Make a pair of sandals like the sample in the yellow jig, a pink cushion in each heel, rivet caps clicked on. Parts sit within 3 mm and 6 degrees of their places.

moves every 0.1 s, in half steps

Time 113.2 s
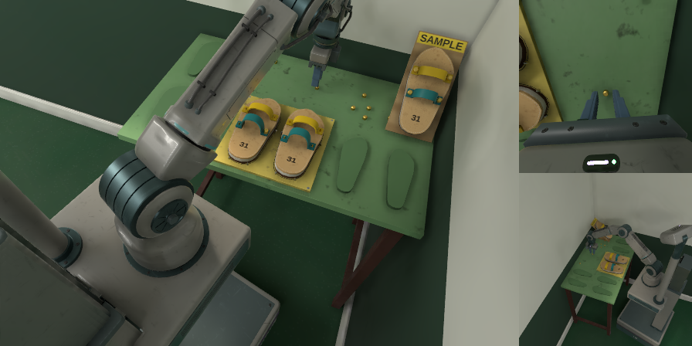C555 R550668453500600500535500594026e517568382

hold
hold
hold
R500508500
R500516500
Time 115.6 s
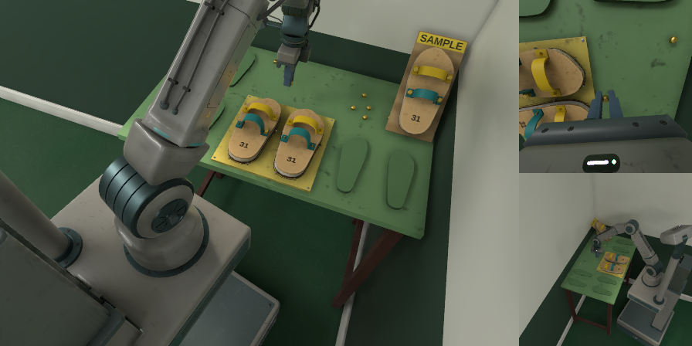C555 R527658439500600500535500594011e505548371

R402482437
R400488439
R400498439
R408510441
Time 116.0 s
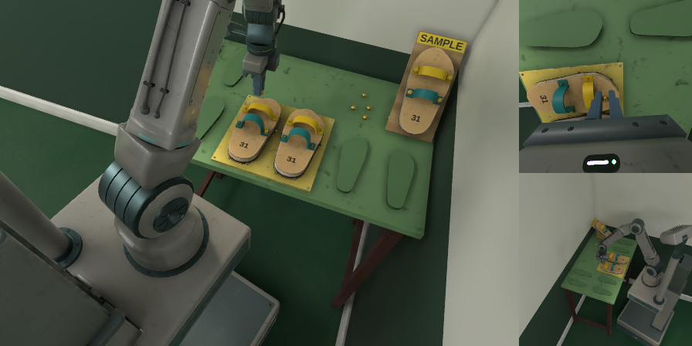C555 R506656427500600500535500594011e493537363

R432522458
R462528476
R484522490
hold
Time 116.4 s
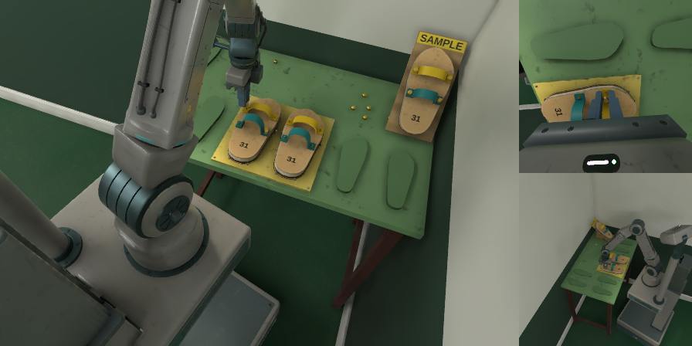C555 R496661420500600500535500594011e489535363

hold
hold
hold
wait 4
R500508502
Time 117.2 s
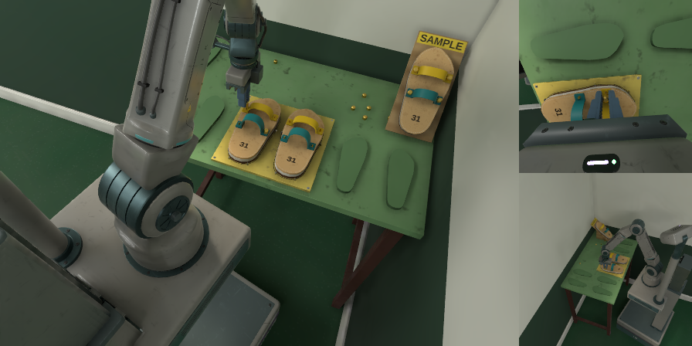C555 R497661421500600500535500594011e489535363

R500514502
R500518502
R500516500
hold
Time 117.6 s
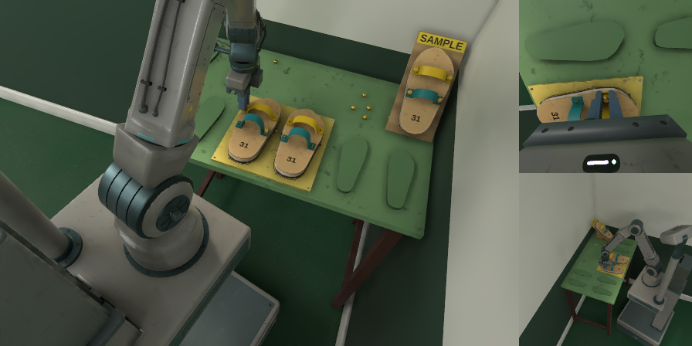C555 R496664421500600500535500594011e490537365

R500504500
hold
R500500500
R500500500500500500510
R500500500500500500506
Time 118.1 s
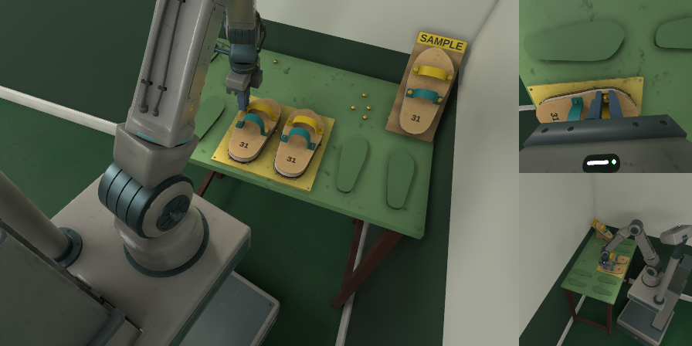C555 R496664421500600500535500594017e490537366

hold
hold
R500498500
R502490500
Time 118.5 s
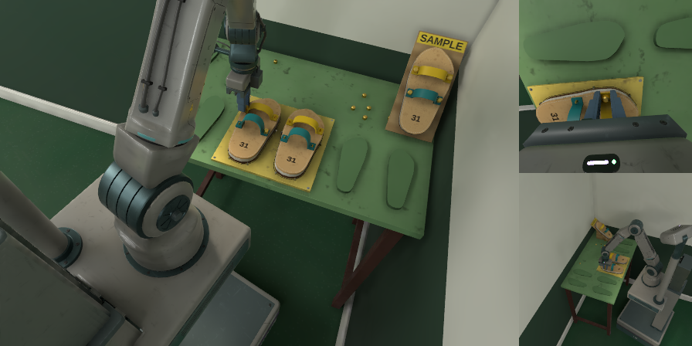C555 R496664421500600500535500594017e490537366

R502482498
R502484498
hold
hold
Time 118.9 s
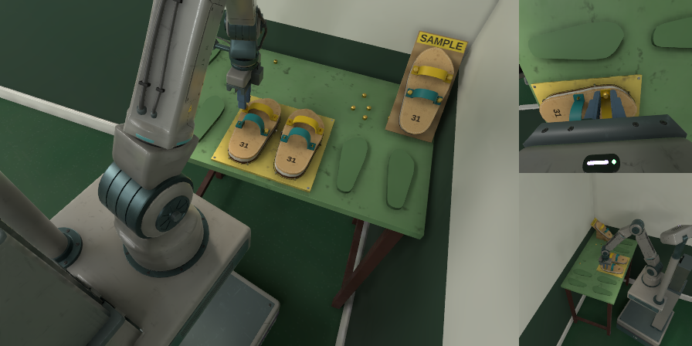C555 R497662421500600500535500594017e490536364

R500500500500500500483
hold
hold
hold
R500502500
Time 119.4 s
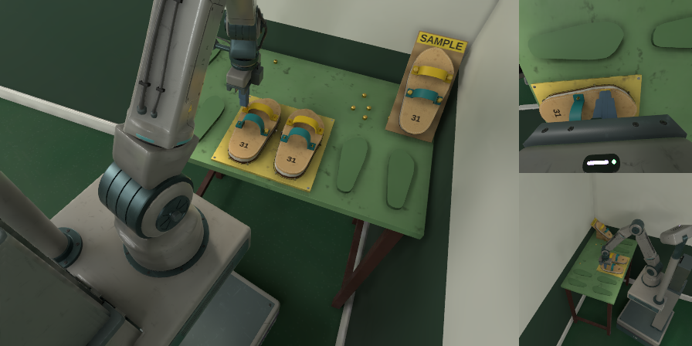C555 R497662421500600500535500594000e490536364

R500510500
R500518500
R500524500
R500532500
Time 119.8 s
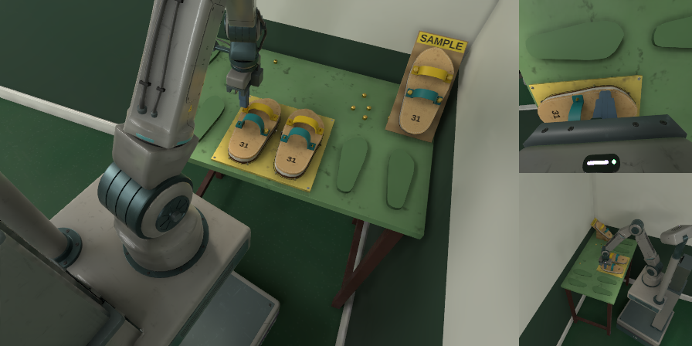C555 R497663421500600500535500594000e490536365

R500532500
hold
hold
R500500500
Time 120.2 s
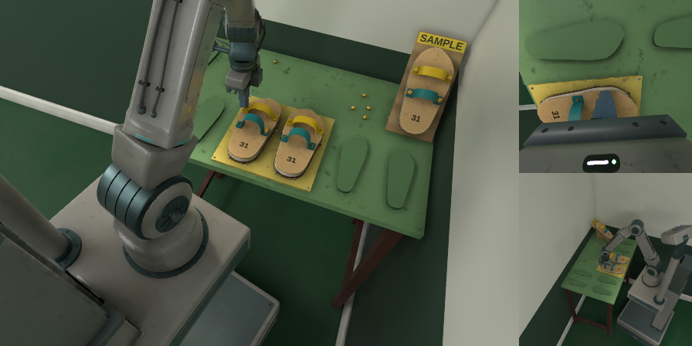C555 R497663421501600500535499594000e490537365

R504472506500504502500
R514454532502514502500
R526452560504526502526
R536474586504532504500
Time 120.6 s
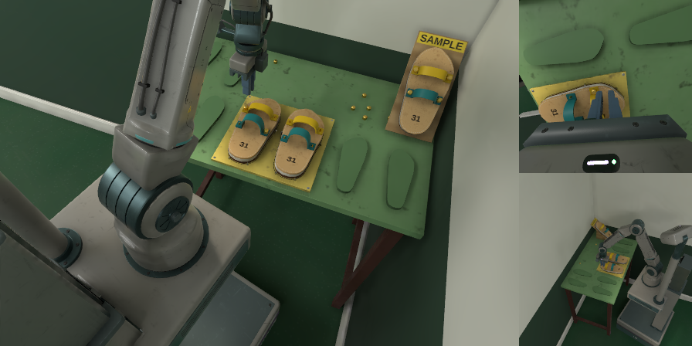C555 R500655429499600501547499589024e490536364

R539490596504534504500
R539500598506534504500
R541506598506534502500
R541512598504534504500
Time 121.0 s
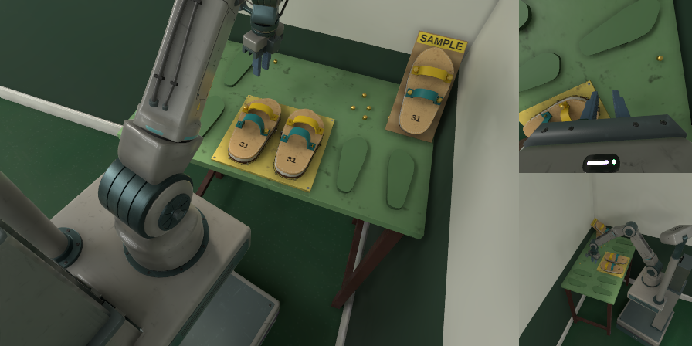C555 R509655449498600505567498575026e494544375

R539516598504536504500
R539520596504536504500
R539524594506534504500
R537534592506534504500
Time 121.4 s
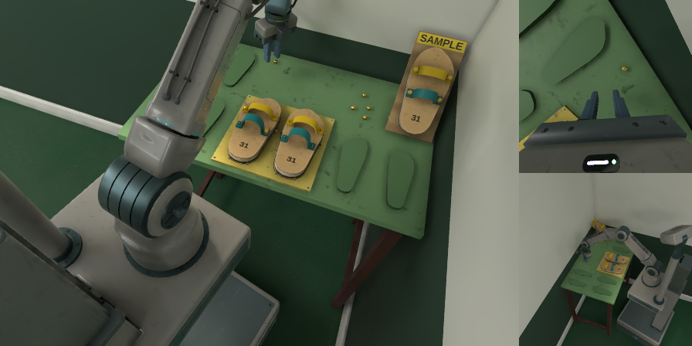C555 R517660469496600508583499556026e498558388

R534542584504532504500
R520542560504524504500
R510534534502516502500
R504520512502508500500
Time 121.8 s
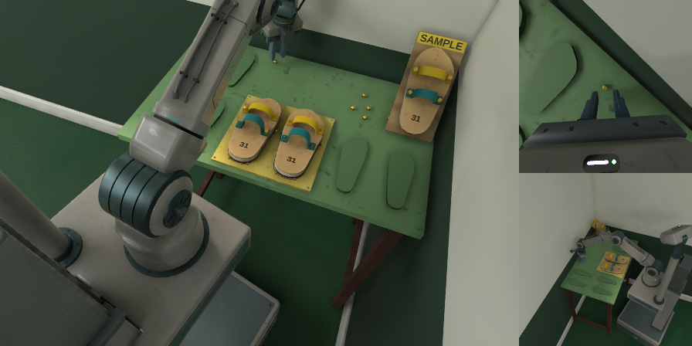C555 R521667480495599510591500542026e500572397

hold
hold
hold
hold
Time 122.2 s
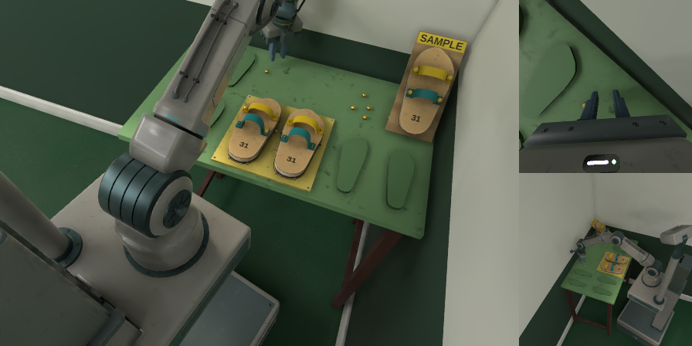C555 R521668480495599511591500541026e500573397

hold
hold
hold
R500490496498496500500
R496482490496492498500
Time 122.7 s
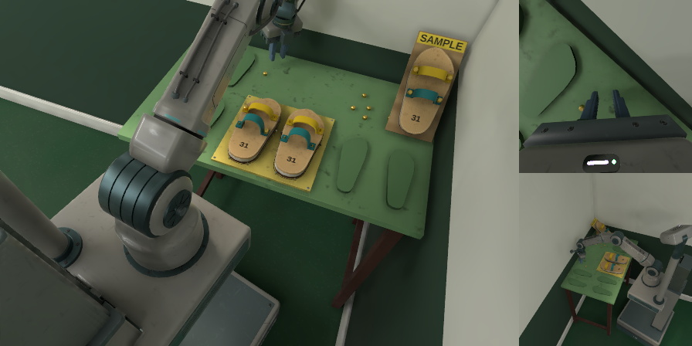C555 R521668480495599510591500542026e500573397

R488478474494484496500
R476484458492476494500
R472494452490474492500
R472508454490474494500
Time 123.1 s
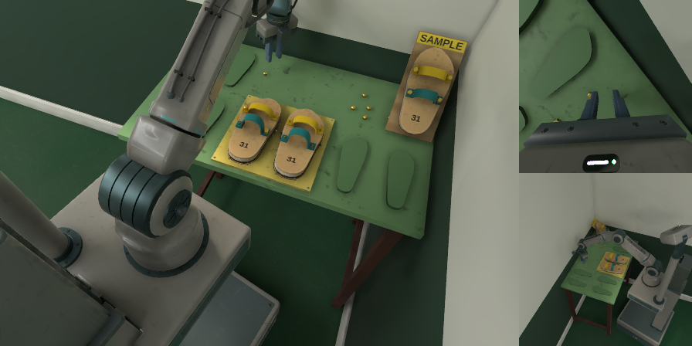C555 R517664473498600505584499555026e497566394

R480518468492480496500
R490520484494486498500
R496514494
hold
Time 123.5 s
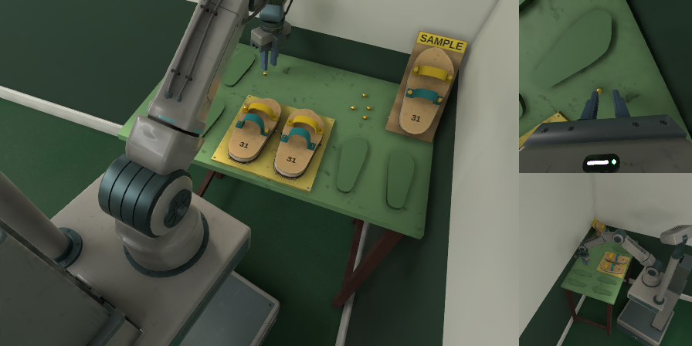C555 R514668468500600500577500564026e496565394

hold
hold
hold
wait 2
R494508490
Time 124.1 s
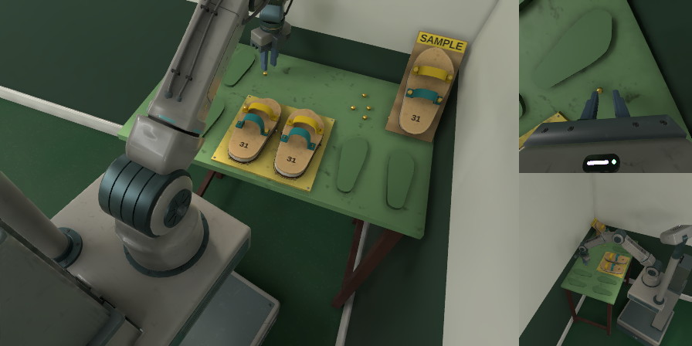C555 R514668468500600500577500563026e496565394

R490518482
R492526484
R496528494
R498520500
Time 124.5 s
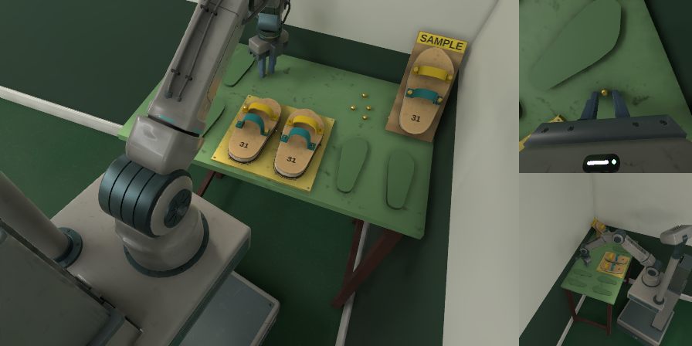C555 R513673466500600500577500563026e496565394

hold
hold
R500500500500500500474
R500500500
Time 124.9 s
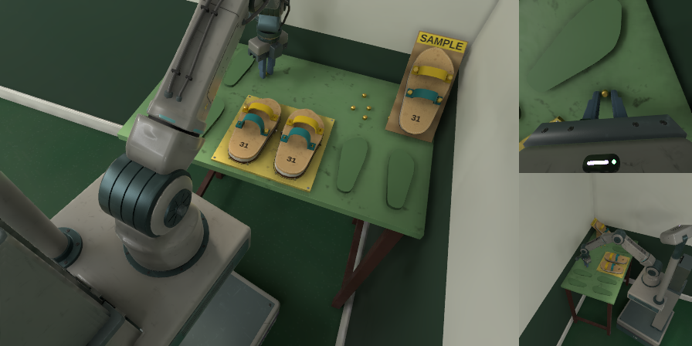C555 R513673466500600500577500563011e496566394

hold
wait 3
R502486496500498500500
R502472486500494500500
R504460460500488498500
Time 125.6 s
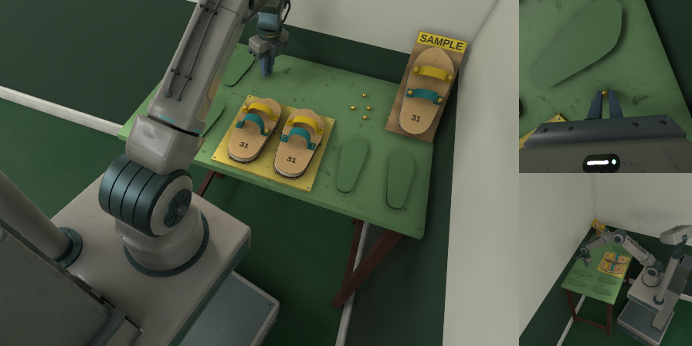C555 R513671465500600500576500565011e496563393

R508458430500480500500
R513458410500476500500
R513462404500474500500
R511468402498472500500
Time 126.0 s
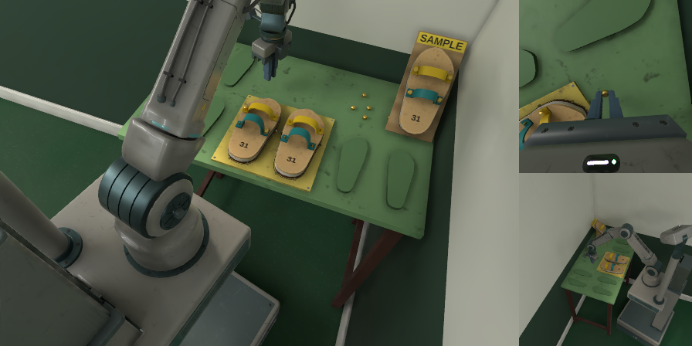C555 R515663448500600501565499576011e497550380

R511472400498472500500
R513476398498474500500
R513480398500474500500
R513490400498474502500
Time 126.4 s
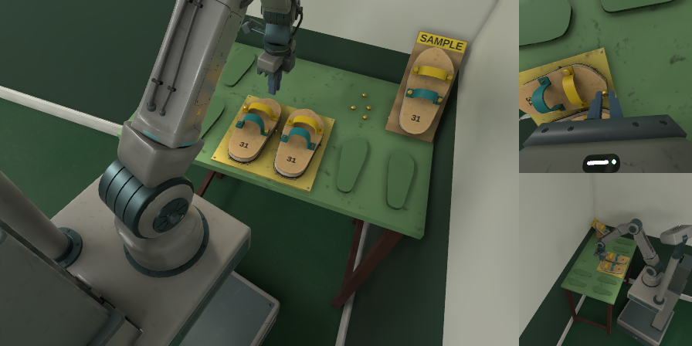C555 R517657427501600500549499587011e497539365

R513502406498474502500
R508516432500480500500
R504524462500488500500
R502518488
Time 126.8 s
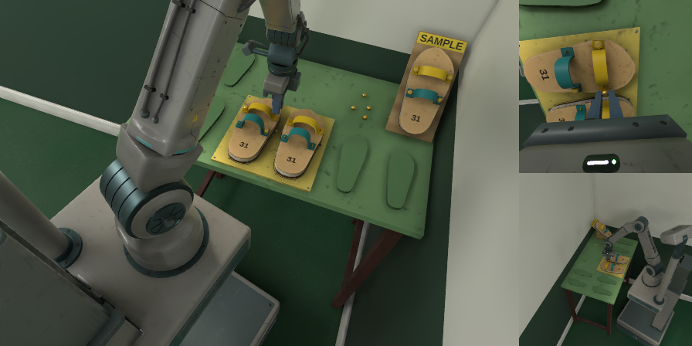C555 R519660413500600500536500593011e498536357

R500508498498498500500
hold
R500500500
hold
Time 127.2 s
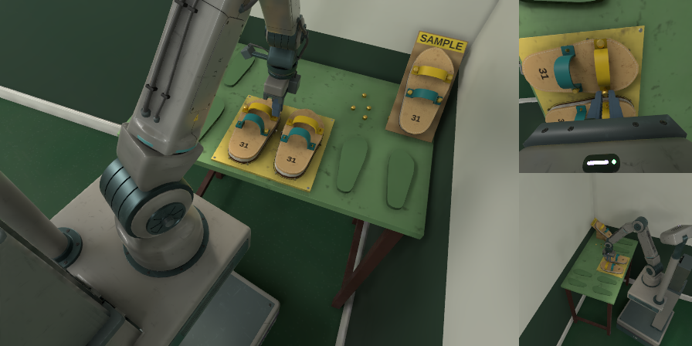C555 R519661413500600499535500594011e499536357

hold
hold
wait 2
R498506500
R498514500502500500500
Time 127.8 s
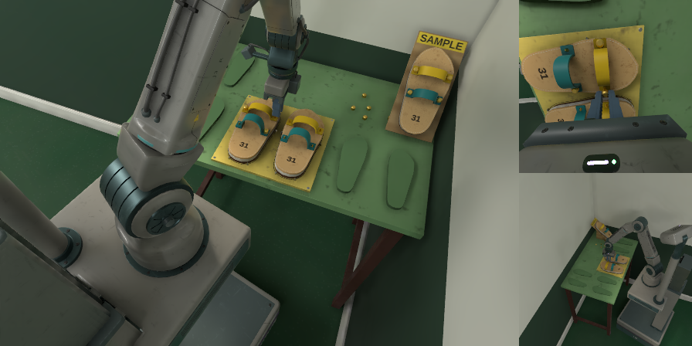C555 R519661413500600500535500594011e499537358

R500518498
R500516498
R500510500
hold
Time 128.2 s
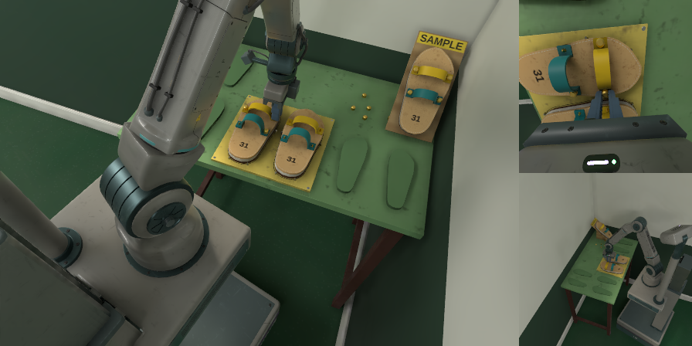C555 R519664412500600500535500594011e500538359

hold
hold
R500500500500500500510
R500500500500500500506
hold
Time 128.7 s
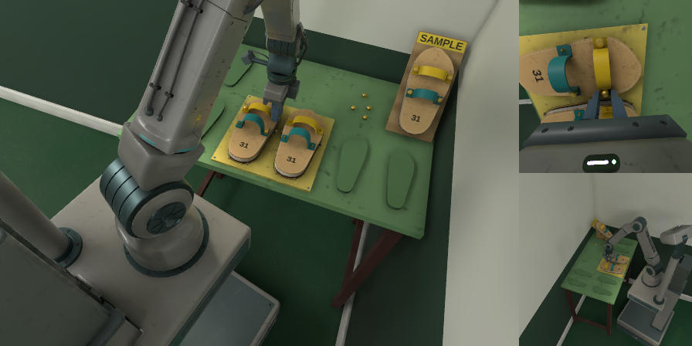C555 R519664412500600500535500594017e500538359

hold
R500494500
R500484500
R500482500
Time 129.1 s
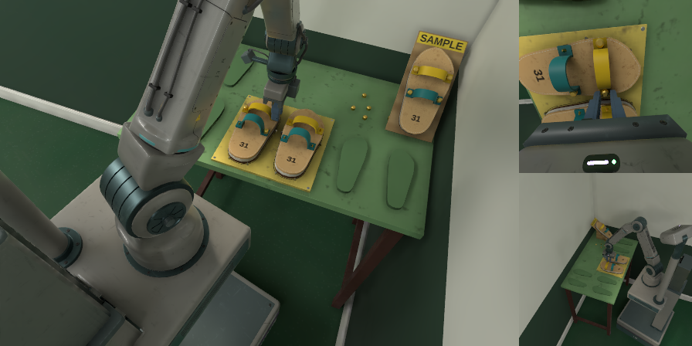C555 R519663412500600500535500594017e500537358

R500488500
hold
hold
R498500500500500500483
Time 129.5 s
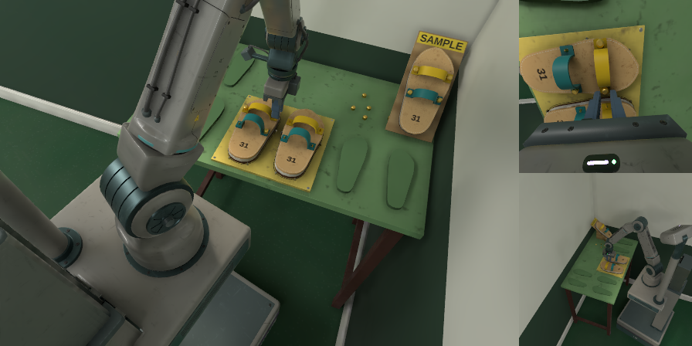C555 R519662412500600500535500594017e499537358

hold
hold
hold
R500502500
R500510500
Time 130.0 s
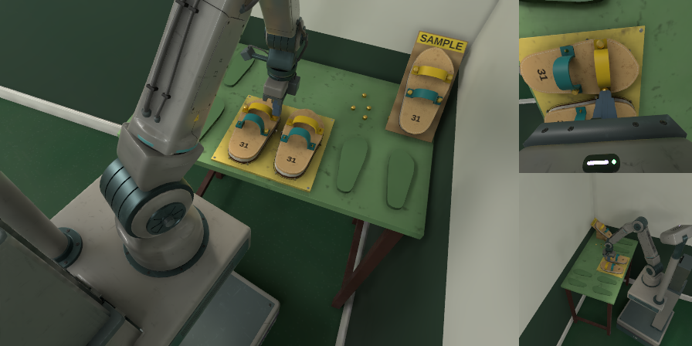C555 R518662413500600500535500594000e499537358

R500520500
R500524500
R500532500
R500532500
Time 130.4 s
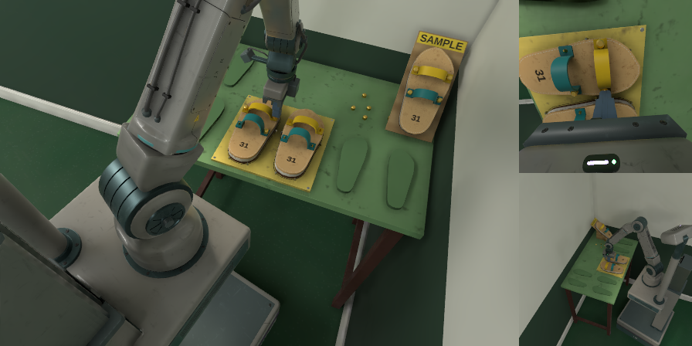C555 R518663412500600501535499594000e500537359

hold
hold
R502498500498502500500
R510468502498504500500
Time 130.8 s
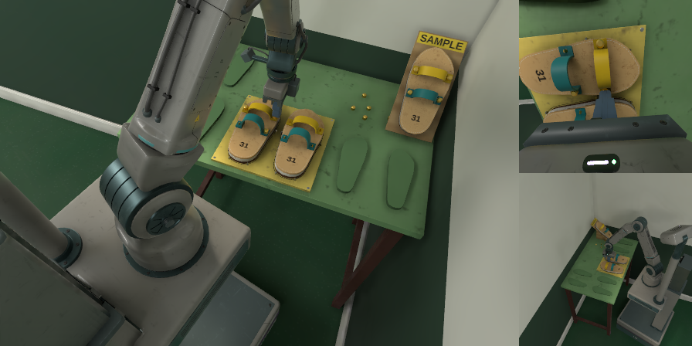C555 R518663412500600500535500594000e499537358

R542454512500512500500
R574460522500520500526
R598486531500526500500
R606502535500526500500
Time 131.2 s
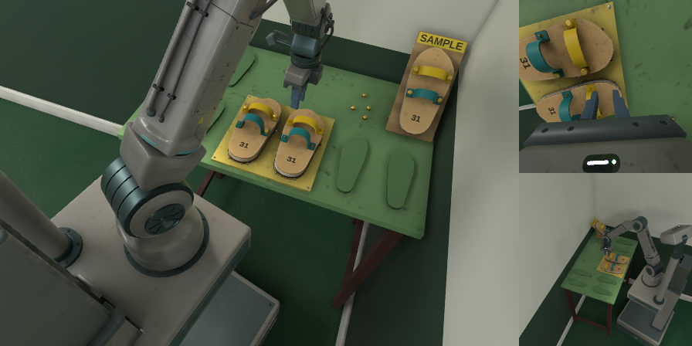C555 R534656417500600500549500587026e503538357

R608510535500526500500
R608518535500528500500
R608524533500528500500
R606526533500526498500
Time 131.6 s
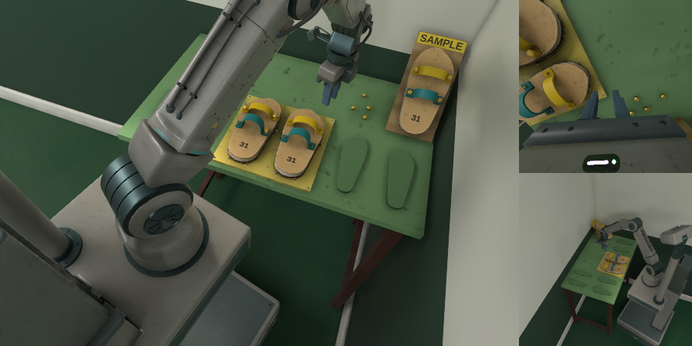C555 R557660424499600500565501576026e514549364

R604530533500526498500
R596534533500526500500
R574534524502520500500
R546530514502514498500
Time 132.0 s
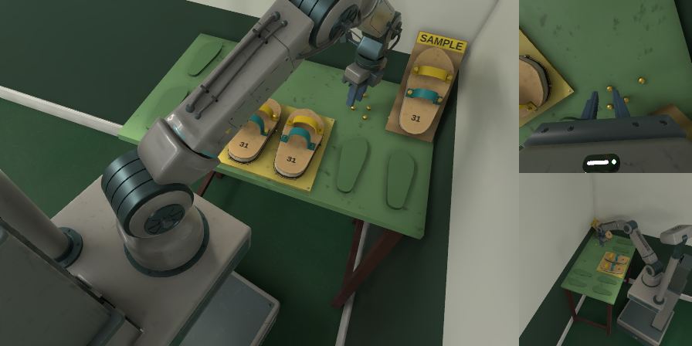C555 R574667430499600500576501565026e524564370

R520516506
hold
R500500500500500500500
hold
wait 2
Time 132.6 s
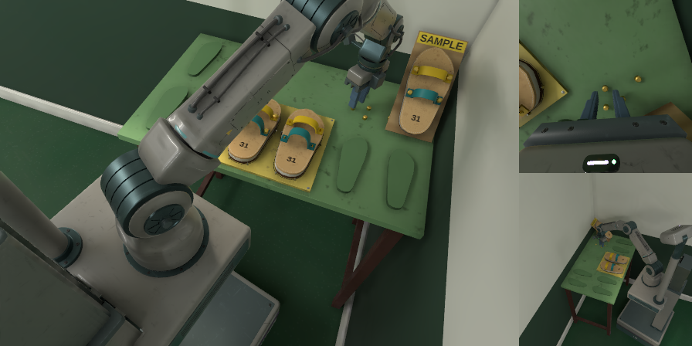C555 R576668430500600500577500563026e525567372

hold
R500508500
R500518500
R500526500
R500528500
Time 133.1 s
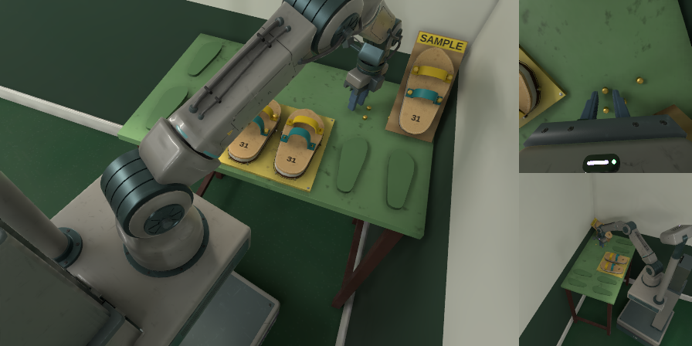C555 R576671430500600500577500563026e526568372

R500518500
R500508500
hold
R500500500500500500474
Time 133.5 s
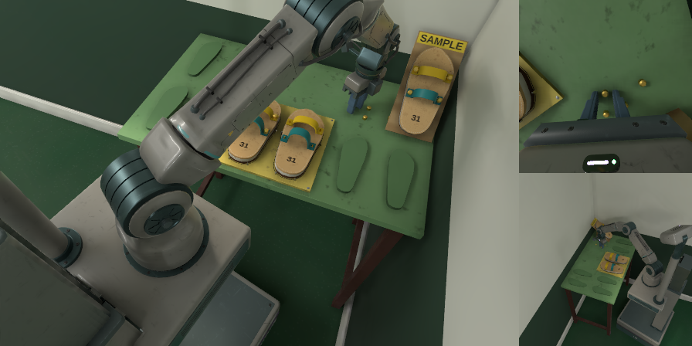C555 R576673430500600500577500563026e527569373

hold
hold
hold
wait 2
R494484494500496500500
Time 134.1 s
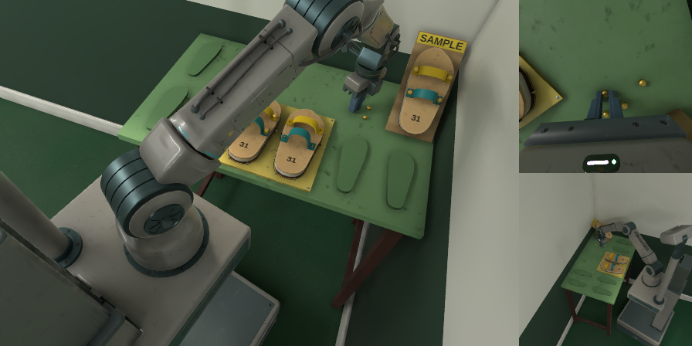C555 R576673430500600500577500564011e527569373

R486470484500492500500
R464460456500484500500
R444460430500476500500
R432462414500470500500
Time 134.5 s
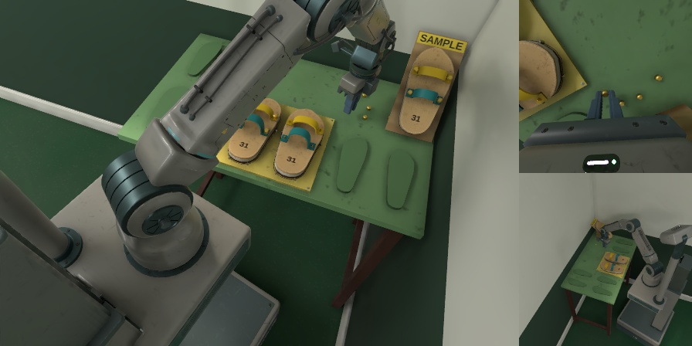C555 R567666420501600500568499573011e523558366

R429468410500468500500
R427476408498468500500
R427478408498468502500
R427482408498468502500
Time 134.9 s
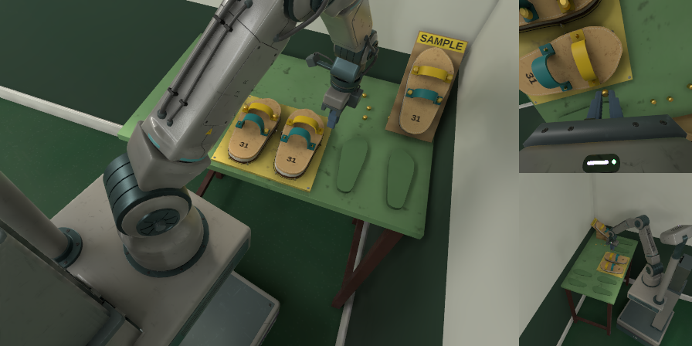C555 R552660401501600500549500587011e513543352

R431488412500470502500
R444500432500476500500
R464508454500484500500
R484510480498492502500
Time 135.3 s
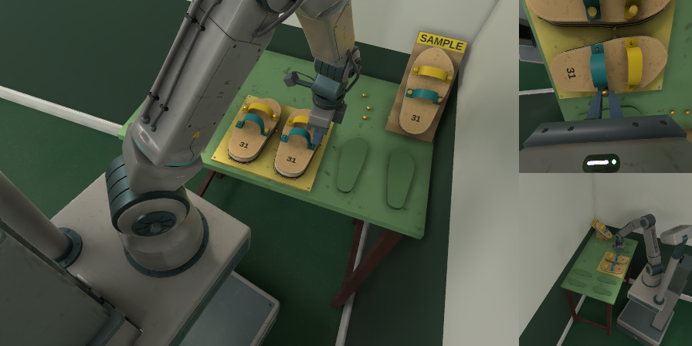C555 R542661388500600500535500594011e506535343

R494504492
hold
hold
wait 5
R500508500
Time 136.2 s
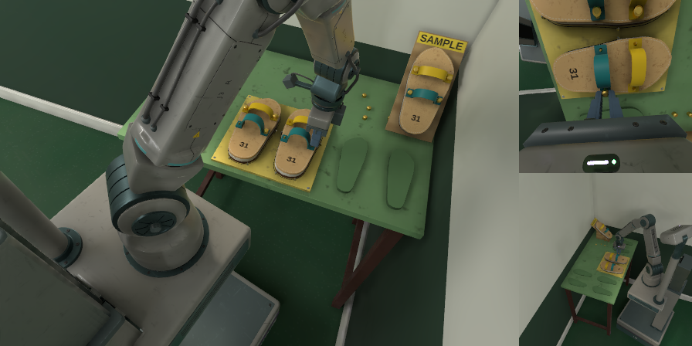C555 R542661388500600500535500594011e506535343

R500514500
R500518500
R500514500
R500510500
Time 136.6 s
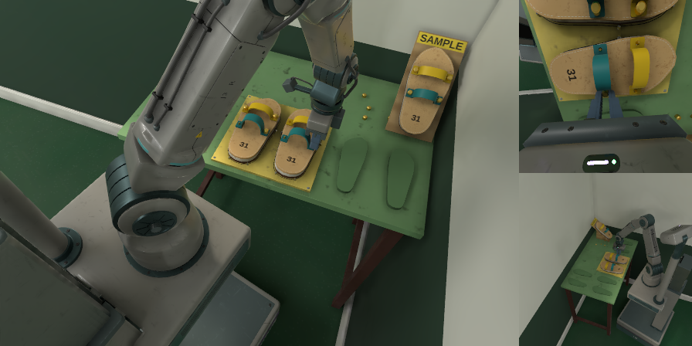C555 R542664388500600500535500594011e508537344

R500504500502498498500
hold
R500498500500500500500
hold
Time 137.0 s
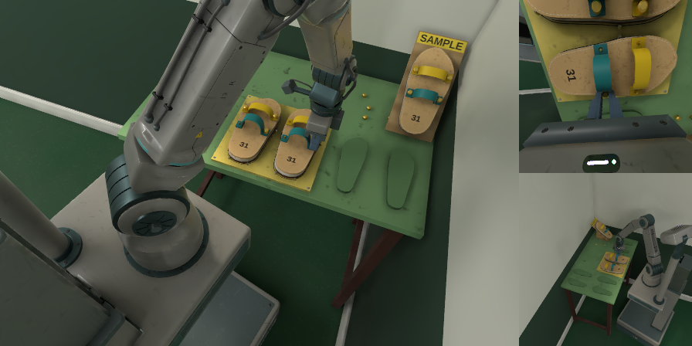C555 R542664388500600500535500594011e508537344

hold
R500500500500500500510
R500500500500500500506
hold
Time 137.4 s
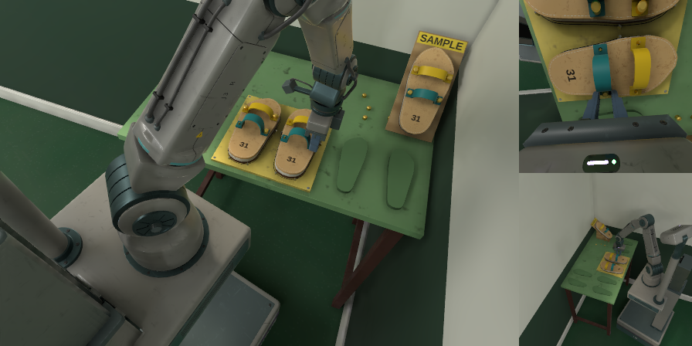C555 R542664388500600500535500594018e508537344

hold
R500498500
R500490500
R498482500
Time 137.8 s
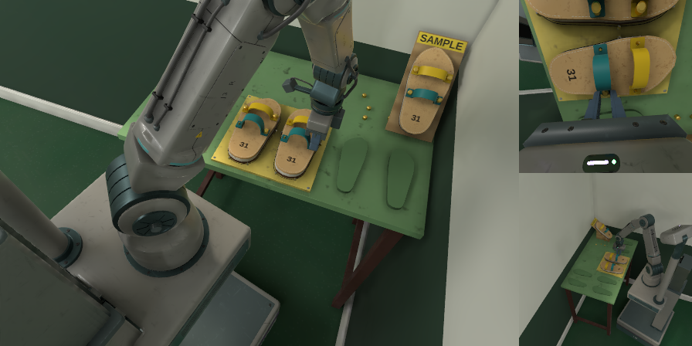C555 R542663388500600500535500594017e508536344

R498484500
hold
hold
R500500500500500500483
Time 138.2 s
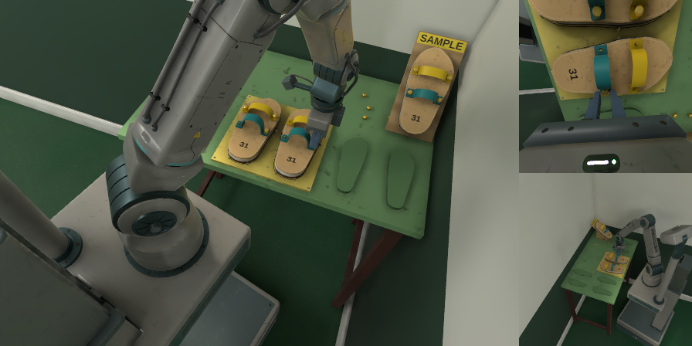C555 R542662388500600500535500594015e507536343

R500500500
hold
hold
R500502500
R500510500
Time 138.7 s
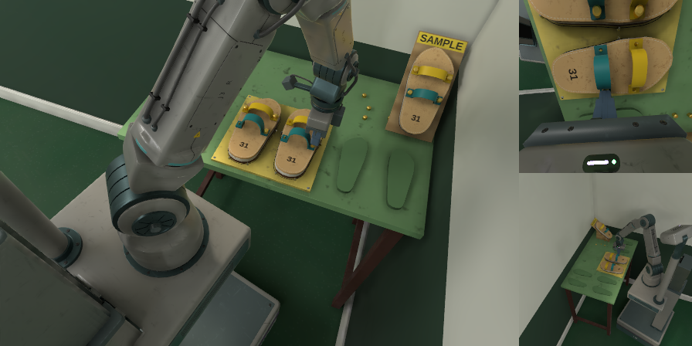C555 R542662388500600500535500594000e507536343

R500518500
R500524500
R500532500
R500534500
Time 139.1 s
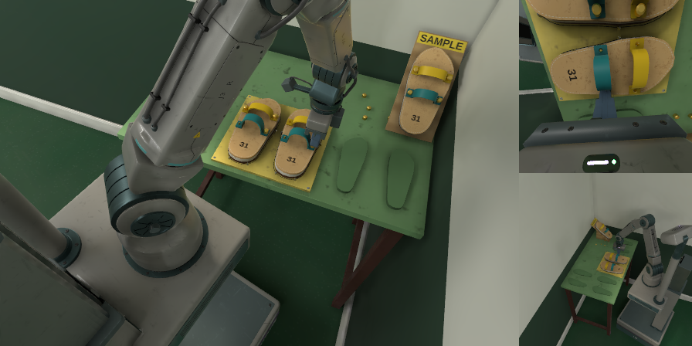C555 R542663388501600500535499594000e508536344

hold
hold
R504500502
R512474510500502500500
R542468534500508498500
